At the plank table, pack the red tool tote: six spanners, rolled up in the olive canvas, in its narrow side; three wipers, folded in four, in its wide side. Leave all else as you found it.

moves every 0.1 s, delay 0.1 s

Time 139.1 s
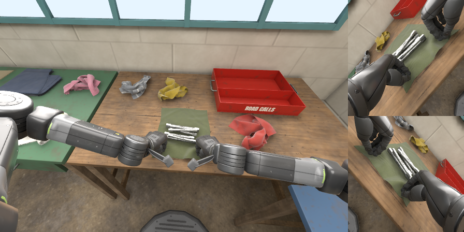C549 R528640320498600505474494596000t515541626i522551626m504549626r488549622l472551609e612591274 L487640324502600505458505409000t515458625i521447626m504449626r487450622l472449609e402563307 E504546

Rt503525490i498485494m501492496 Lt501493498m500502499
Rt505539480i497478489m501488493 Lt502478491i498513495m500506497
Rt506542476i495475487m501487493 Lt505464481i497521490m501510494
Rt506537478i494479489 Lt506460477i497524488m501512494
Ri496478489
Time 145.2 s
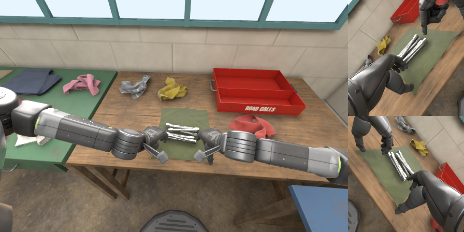C549 R530630319500600500468500595069t515490624i515604624m506544581r490539575l478539575e615583275 L485635326503600506452507413050t515486625i521421625m504421625r487420622l472418609e398558304 E504546

Rm500499497r500501497l501500498
Ri500501500l501500498
Rr500500499l501500498
R500500500i500499500l500501498
R500501500t500510503i500490503m500500499r500500499l500500498 L500499499
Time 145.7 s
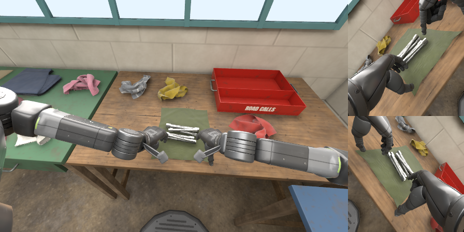C549 R530630319500600500468500595071t515488623i515605624m506543575r490540566l479539561e615583275 L485635326503600506452507413050t515486625i521421625m504421625r487420622l472418609e398558304 E504546

R500502500t501503501i500496501l500500499
R500502499t500503501
R500502499t500502500i500499500
R500502500t500507502i500496501l500500499
R500502500t500499500i500505499m500500501l501500500
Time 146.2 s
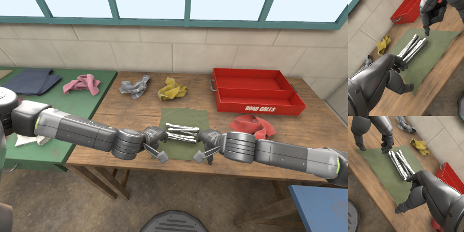C549 R530632319500600500468500595060t515495625i515595627m506543574r490540566l479539560e615584275 L485635326503600506452507413050t515486625i521421625m504421625r487420622l472418609e398558304 E504546

R500502500t500502499i500503498l501500500
R500502500t500500499
R500502500
R500502500t500503499i500498498
R500502500t500504500i500497498
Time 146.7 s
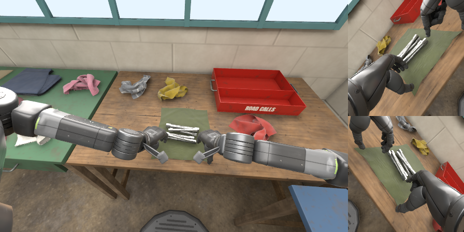C549 R530633320500600500468500595057t515497625i515593627m506543575r490540566l479539559e615585275 L485635326503600506452507413050t515486625i521421625m504421625r487420622l472418609e398558304 E504546

R500502500t500504500i500502499
R500502500t500505500i500511499
R500502500
R500502500t500505500
R500502499t500505500
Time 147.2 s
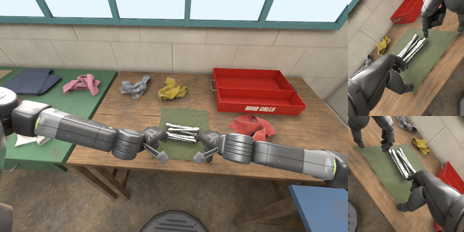C549 R530635320500600500468500595054t515504624i515602625m506543575r490540566l479539559e615585275 L485635326503600506452507413050t515486625i521421625m504421625r487420622l472418609e398558304 E504546

R500502499t500505500
R500502500t500504500
R500501500t500504500
R500501499t500504500
R500500499
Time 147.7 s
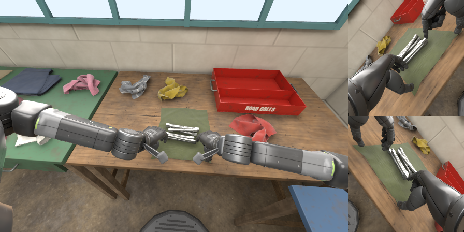C549 R530636320500600500468500595047t515511624i515602625m506543575r490540566l479539559e614586274 L485635326503600506452507413050t515486625i521421625m504421625r487420622l472418609e398558304 E504546

Rt500501500i500497501
R500499500t500512499i500484503m500500498r500500499l500500499
Rt500501500i500497500m501500500r500500501l499500500
Rt500499500i500496499r500500501
Rt500496500i500495498m500500501l500500501
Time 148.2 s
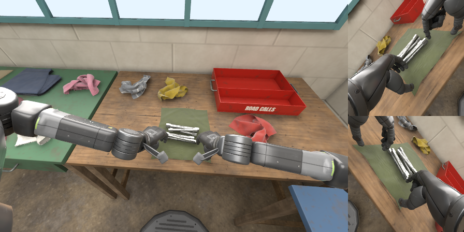C549 R530636321500600500468500595036t515517624i515594627m506543574r490540566l478539559e614586274 L485635326503600506452507413050t515486625i521421625m504420625r487420622l472418609e398558304 E504546

Ri500491499
Ri500489500
Rt500511499i500490500m500500499r500500499l500500499
Rt500499500i500498500m500501500r500500499l501500500
Rt500500501i500497500m500501500
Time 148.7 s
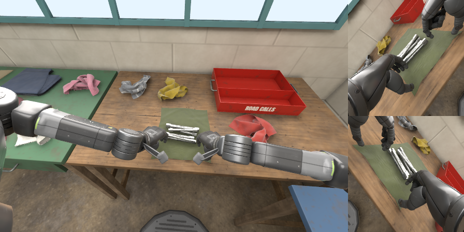C549 R530636321500600500468500595027t515519624i515580625m506543574r490540566l478539559e614586274 L485635326503600506452507413050t515486625i521421625m504421625r487420622l472418609e398558304 E504546

Rt500494500i500499500m500500501
hold
Rt500498500m500499500
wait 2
R500501500 L500502499
R500503500 L500505499499500501500
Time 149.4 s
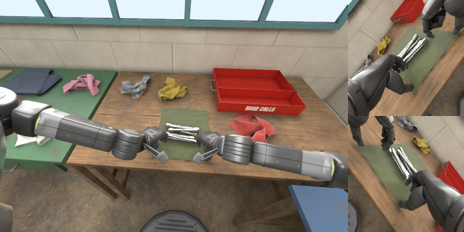C549 R530636321500600500468500595032t515514624i515579625m506543574r490540566l479539560e614586274 L485635326503600506452507413050t515486625i521421625m504421625r487420622l472418609e398558304 E504546

R500505501 L500508500497500501500
R500506501 L500509500497500501500
R500506501 L500509500498500501500
R500505500 L500507499
R500504499 L500504499
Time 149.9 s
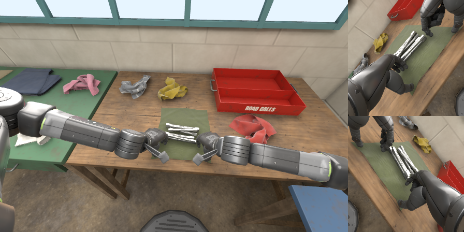C549 R530639321500600500468500595032t515514624i515579625m506543574r490540566l479539560e614587274 L485639326502600502452503412050t515486625i521421625m504420625r487420622l472418609e400559305 E504546

R500502499 L500502499
hold
hold
hold
Rt500504500i500497500 Lt501499500i500501500m500501500r500501500l500501500
Rt501511499i501489499m500500498r500500499l500500498 Lt501497500i500503500m500503500r500503500l500502500
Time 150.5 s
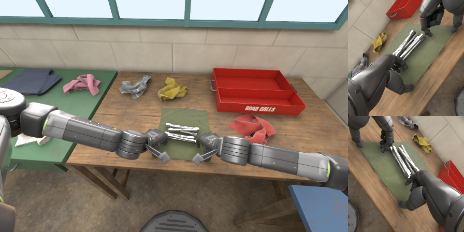C549 R530640322500600500468500595032t515514624i515579625m506543574r490540566l479539560e614587274 L485640326501600502452502412049t514485624i521421625m504421625r487420622l472418609e400560306 E504546

Rt502525495i502477495m500500497r500500497l500500497 Lt501495500i500502500m500501500r500506500l500506500
Rt503537489i504466489m500500497 Lt501485498i500507499m500503499
Rt503532489i504472489m500500497r500500497l501500497 Lt501495500i500504500m500504500l500502500
R500500500t499487504i498514505m500500503r500500503l500500503 L499502500501500499500t501493499i500504500m500503500r500504500l500504500
Rt497479505i494519505r500500502l500500502 L499501500t502482496i500511498m500507499r500505500l500505500
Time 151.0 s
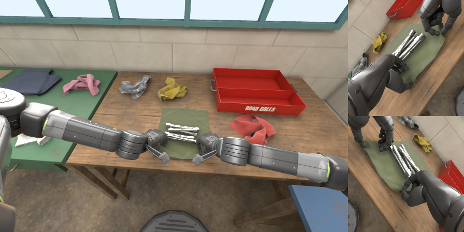C549 R530641321500600500468500595000t517541619i523554621m506543571r490540562l479539556e614588274 L485640326501600502452502412036t515477624i521427625m504425625r487426622l472424609e400560305 E504546

Rt498485505i491516504r500500503l500500503 Lt504466488i499519495m500511497r500505500l500505500
Rt500501501i497501500m500501499r500501500l500501500 L500501500502500500500t504466486i499520494m500512497r500505500l500504500
Rt501512498i500490498m500500497r500500497l500500498 Lt502478490i500515496m500511498r500506500l500506500
Rt501516496i501486496m500500497l501500497 Lt501490496i500511497r500507500l501507500
Rt501510498i501492499m500500497r500500497l501500497 Lt500496500i500509498m500504500r500506500l501507500
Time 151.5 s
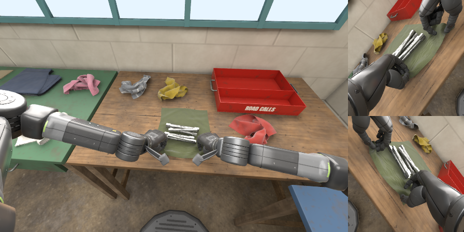C549 R530640321500600500468500595004t516533623i516562624m506543572r490540564l479539558e614587274 L485641326502600504452504413000t517451617i521439623m504439622r487435622l472433610e400561305 E504546

Rt500501500i500500501m500500497r500500497l501501498 Lt499502502i499507499m500500501r500506500l500506500
Rt499496502i499503502m500500497l500500498 Lt499506504i500505500m500499502
Ri499504501m500500497r500501498l500500498 Lt499507504i500504500r500504500l500503500
Rm500501498l500501499 Lt499507503i500502500m500500501r500503500l500503500
Rm500501500r499501500l500501500 Lt499505502r500503500l500503500
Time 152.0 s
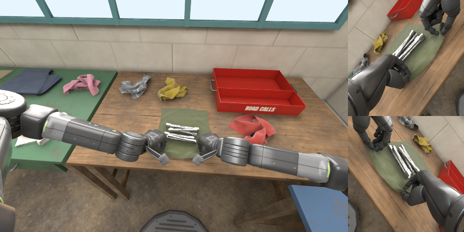C549 R530640321500600500468499595000t516538622i516559624m506544567r491541560l479540554e614588274 L485640326502600504452504413002t516458621i521442624m504440624r487443622l472440610e400561305 E504546

Rt500497501i500503501m500500502r499500502l500500502 Lt500505501
Rm500499503 Lt500504501
Rt500502500i500497500r500500502l500499502 Lt500499500i500502500m500502500
Rt501514495i502485495 Lt501486495i500509497m500505499
Rt503527487i505473487m500501498r500501498l500501499 Lt503473487i499516494m501508497
Rt504531483i506470483m500500497l501501498 Lt504471484i499518492m501509496r500501500l500501500
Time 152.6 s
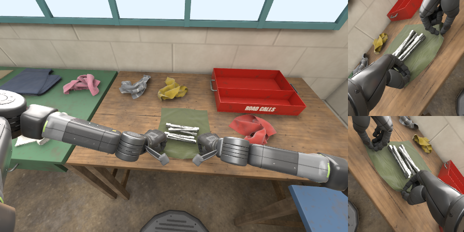C549 R530640321500600500468500595000t516541622i516556623m507543570r490541562l478539556e614587274 L485640326502600504452504413000t516457621i521444624m504444624r487445622l472443610e400561305 E504546

Rm500500497r500500497l501501498 Lr500502500l500502500
Rm500500497r500501497l501501498 Lt504472484i498519492m500508497
Rt504530483i506470483m500500497l500501498 Lr500502500l501502500
Rt504531483m500500497r500501497l500500498 Lm500510496r500502500l501502500
Ri506469482m500501498r500501498l500500498 Lt503478487m501510496r500503500l500503500
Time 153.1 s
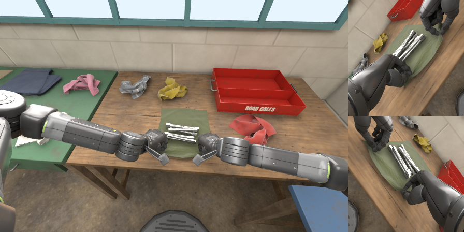C549 R530640321500600500468500595000t516542622i517556623m507544565r490542558l478541553e614588274 L485640326502600504452504413000t516447618i526451623m504445624r487447622l472445610e400561305 E504546

Li494512494
Ri506468482m500501499l500501499
Li494513494m500511495r500501500l500501500
R500499500 L499499500t504484490i495513494m500509496r500501500
R500498500t504532482 L499498501i496514493l501501500
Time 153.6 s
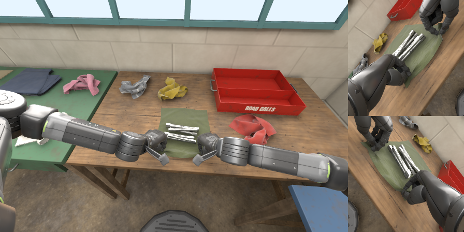C549 R530640321500600501468499595000t516542622i517556624m507545563r490543556l478542551e614588274 L485640326502600504452504413000t514442616i522451623m504448624r487450622l472448610e400561305 E504546

R500496500 L499496501i498515492r500501500e500494501
R500493500i506468481 L500493501l500501500
R500491500 L501491501
R500490501 L501491502i498515493
R501490502 L501490503
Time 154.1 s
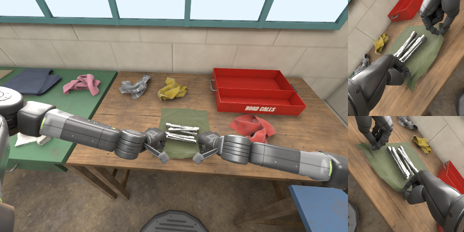C549 R530638322500600500468500595000t516542622i517556624m507545563r490543556l478542551e614587274 L485638326502600504452504413000t514442616i521452623m504448624r487451622l472449610e400559305 E504546

R501489503 L501489504
R501489503 L501489504t505484489m501509496r500498500l500498500
R501489504 L501489505t503490493i499512495m501507497
R501490504 L501490504t502497497i500507498m500504498
R501492503 L501493503t500505501i498501500m500502499
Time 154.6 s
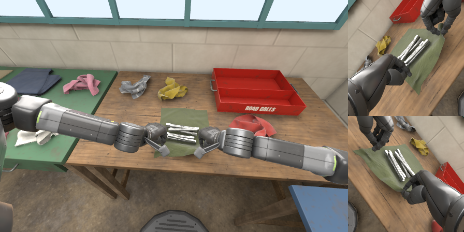C549 R531633324500600500468499595000t516542622i517556624m507545563r490543556l478542551e614584275 L486633329502600504452504413000t515441616i525455622m504449624r487450622l472448610e399555305 E504546

L500496501t499513506i498494503m500499501
Lt499514506i499495502
R500499499 Lt499514506
L500499499i501497501
Lt498513505
Lt498513504
Lt497513504i501496501
L500498498t497513504i503496502m500498501
L500497497t497515504i502493502m500497501r500498500l500498500
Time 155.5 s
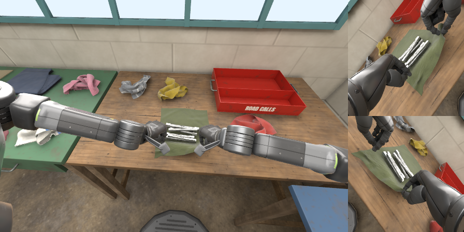C549 R531632324500600500468500595000t516542622i517556624m507545563r490543556l478542551e615583276 L486632330502600504452504413000t514446616i523452624m504450624r487449622l472448610e399554305 E504546

L499497496499500500500t496519505i502490503m500493502r500494500l501495500
L499497495t496521505i502488503m500491502r500492500l499492500
L499497494499500501500i502490503r500493500l500493500
L499496495499500501500t499511502i500492502m500493500r500494500l500494500
L500496495498500501500r500495500l501495500e501494501
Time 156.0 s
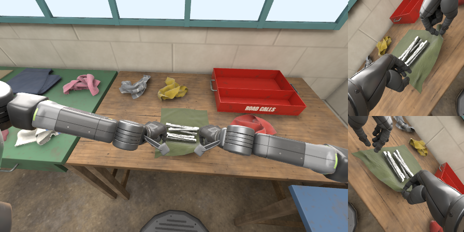C549 R531632324500600500468500595000t516542622i517556624m507545563r490543556l478542551e615583276 L486631328501600503452503413009t511465621i526440628m504442626r487442622l472440610e399553305 E504546

L500497495t502504501i498494500m500496499r500496500l500495500e501494501
L500497495t502501502i498498500m500498500l500497500
Lt502501502i499496499m500498500r500498500l500498500
L499498498i499495499
L499498499499500500500i499494499
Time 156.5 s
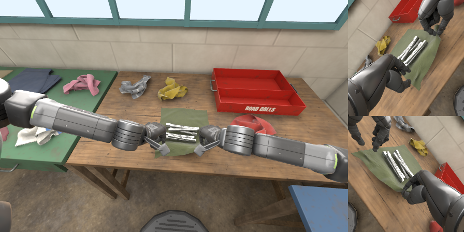C549 R531632324500600500468500595000t516542622i517556624m507545563r490543556l478542551e614583276 L485630326501600501452501412019t513471623i523437628m504437625r487436622l472434610e399552305 E504546

hold
L500499499t501500501i499502498
hold
Lt502499500i499503498
Lt501501501i499498500m500501499
Lt500510502i498486502m501510492r501505497l501501499
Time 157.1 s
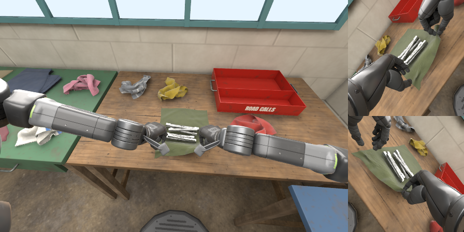C549 R531632324500600500468500595000t516542622i517556624m507545563r490543556l478542551e615583276 L485629326501600500452500412020t515471624i522436626m504436625r487435622l472434610e399551305 E504546

Lt500525502i497472502m502519475r502519482l504514493
Lt500535499i495467498m502518461r502524464l506525477
Lt501530497i496474496m502509461r502518456l506525460
Li497486496r500504467l501511462
Lt500507498m500501492r500499482
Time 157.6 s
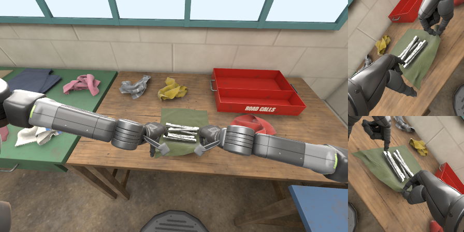C549 R531632324500600500468500595000t516542622i517556624m507545563r490543556l478542551e615583276 L485629326501600500452500412065t515508624i516398625m506457580r490461579l479462576e399551305 E504546

Lm500500497r500499493l500499490
Lt500497501i500504501
Lt500501500i500501500r500500498l501500498
Lt500501500i500499500r500500499
L500500499
hold
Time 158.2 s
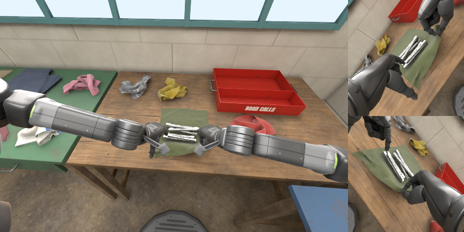C549 R531632324500600500468500595000t516542622i517556624m507545563r490543556l478542551e615583276 L485629326501600500452500412070t515511623i515396624m506457575r490460566l479461560e399551305 E504546

hold
Lt500498501i500502501
hold
L500500499t500501500i500501500
Lt500497501i500503501
L500501499t500494502i500507502m500500499r500500499l500500499
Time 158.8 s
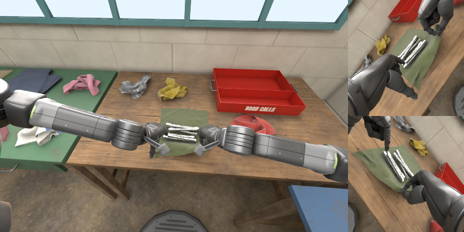C549 R531632324500600500468500595000t516542622i517556624m507545563r490543556l478542551e615583276 L485630326501600500452500412069t515511624i515397624m506457575r490460566l479461560e399552305 E504546

L500501499t500498501i500505501
L500501499t500496501
L500501500t500487502i500511502m500500499r500500499l500500499
L500501500t500499500i500501500m500500501r500500501l500500501
L500501499t500500499i500502499m500500501r500500501
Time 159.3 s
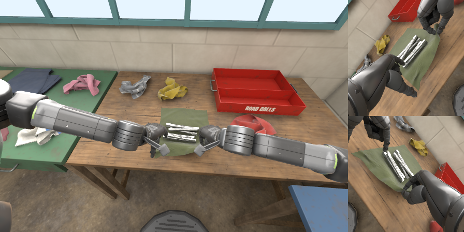C549 R531632324500600500468500595000t516542622i517556624m507545563r490543556l478542551e615583276 L485631326501600500452500412057t515503626i515405626m506457574r490460565l479461559e399552305 E504546

L500501499t500502498i500498498
L500501499i500501499
L500501499t500497500i500504500
L500501499t500495500i500506500
L500501499t500495500
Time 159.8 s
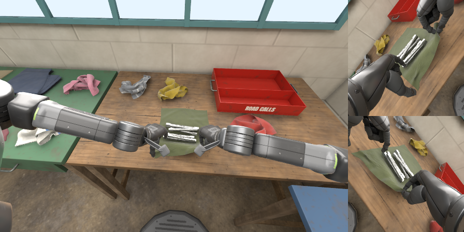C549 R531632324500600500468500595000t516542622i517556624m507545563r490543556l478542551e615583276 L485632326501600500452500413054t515501624i516408625m506457575r490460566l478461560e399553305 E504546

L500501499t499496500i499505500
L500501499t499495500
L500501499t500495500i500505500
L500501499i500504500
L499501499t500496500i500504500
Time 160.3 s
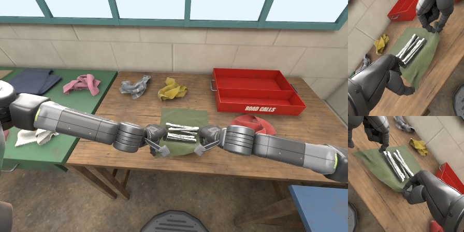C549 R531632324500600500468500595000t516542622i517556624m507545563r490543556l478542551e615583276 L485633326501600500452500412042t515493624i515416625m506457575r490460566l478461560e400554305 E504546

Lt500496500
L500500499t500496500
Lt500497500i500505500l501500499
Lt501488499i502514498m500500497r500500498l501500498
L500499500t500499500i501500500m500500499r500500499l501500500
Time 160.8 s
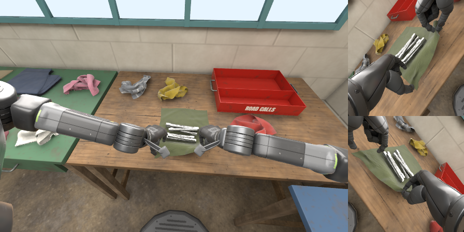C549 R531632324500600500468500595000t516542622i517556624m507545563r490543556l478542551e615583276 L485634326501600500452500412034t515488624i515421625m506457575r490460566l479461560e400555305 E504546

Lt500501500i500495500m500500501
Lr500500501l500500501
Lm500500501
hold
hold
L500502499501499500500
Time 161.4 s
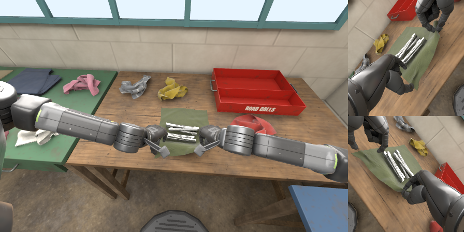C549 R531632324500600500468500595000t516542622i517556624m507545563r490543556l478542551e615583276 L485634326501600500452500412032t515486624i515420625m506457575r490460566l479461560e400555305 E504546

L501506499
L502510499501498500500
L502512499501498500500
L502511499501498499500
L501509499e503507501
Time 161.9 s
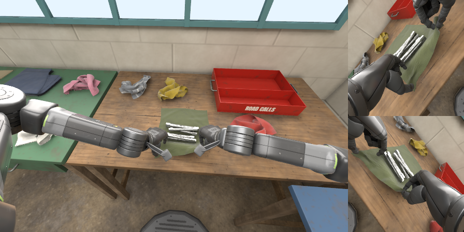C549 R531632324500600500468500595000t516542622i517556624m507545563r490543556l478542551e614583276 L486638326501600501454501411032t515486624i515420625m506457575r490460566l479461560e401558306 E504546

L500506500e504501502
L500503500e502501501
Lt500499500
hold
hold
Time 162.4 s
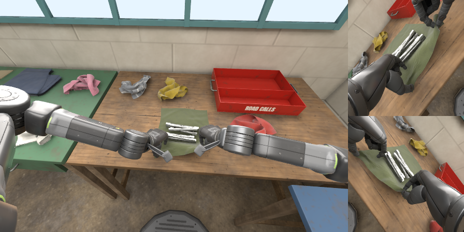C549 R531632324500600500468500595000t516542622i517556624m507545563r490543556l478542551e614583276 L487640326501600501455502411033t515487624i515420625m506457575r490460566l479461560e402560307 E504546

Lt501495500i500505500
hold
hold
Lt500495500i499504500
Li499504500
Lt500495500i500504500
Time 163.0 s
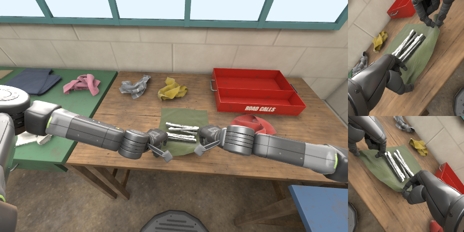C549 R531632324500600500468500595000t516542622i517556624m507545563r490543556l478542551e615583276 L487640326501600501455502411028t515485624i515426625m506457574r490460566l479461560e402560307 E504546

Li500505500
Lt500495500
L499502499t501495500i500504500
Lt501495500i500505500
Lt501495500
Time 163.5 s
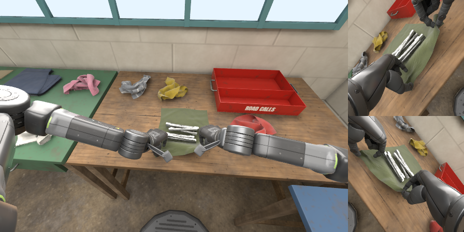C549 R531632324500600500468500595000t516542622i517556624m507545563r490543556l478542551e615583276 L486640326501600501454502411023t514482624i515432625m506457574r490460566l479461560e402560307 E504546

Lt501494500i500505500
Li501505500
Lt501494500i501505500
Lt501494500i501505500
Lt501494500i500505500
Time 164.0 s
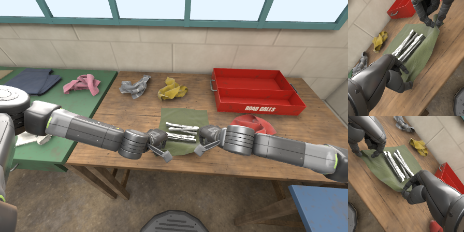C549 R531631324500600500468500595000t516542622i517556624m507545563r490543556l478542551e615583276 L486640326501600501454502411015t514478625i516440625m506457574r490460566l479461560e402560307 E504546

Lt501493500i500505500
Lt500493500i500505500
Lt501493500i501505500
Lt501493499i501506499
Lt501492500i501506499
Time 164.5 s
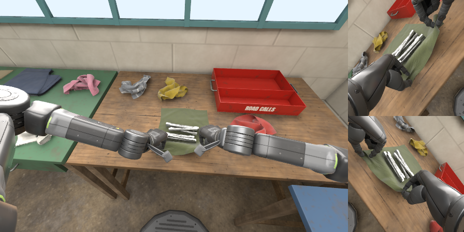C549 R531631324500600500468500595000t516542622i517556624m507545563r490543556l478542551e615583276 L487640326501600501454502411005t514472625i517447626m506457574r490460566l479461560e402560307 E504546

hold
Lt500494500i500503499
Lt500492499
Lt500491499
Lt502483494i502512495m500500498r500500499l500500499
